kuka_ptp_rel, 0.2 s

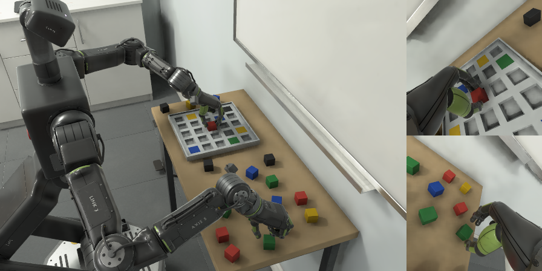R joints 0 68 14 102 58 -72 20, 448 -515 819, 0 0 -100, 97 -23 0, 41, tips 15 19 124, 24 75 125, 6 75 125, -10 40 66, -22 39 60. L joints 80 25 -89 101 45 -77 75, 526 30 800, 0 -1 -100, -100 9 0, 25, tips 15 -27 124, 24 -66 125, 6 -67 125, -10 -43 56, -22 -41 51. Torso joints 297. Base. Camera 45 -1077 1669, 30 74 -61, 92 -40 -3

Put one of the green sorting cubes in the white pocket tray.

R: PTP_REL {A1 1.61, A2 -0.40, A3 -2.47, A4 1.23, A5 -4.83, A6 -1.92, A7 7.81}
R: GRIP(40.9)
L: GRIP(9.6)
